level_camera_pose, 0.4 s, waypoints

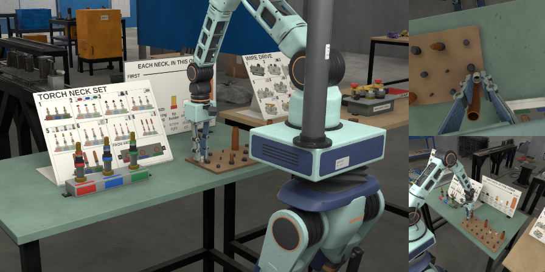R -12 548 1687, 0 100 0, -72 0 -70, 19. Base. Camera 586, 0 28 96, 100 0 0
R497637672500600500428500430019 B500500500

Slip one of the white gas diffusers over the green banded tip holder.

R496625671499600501428500430000
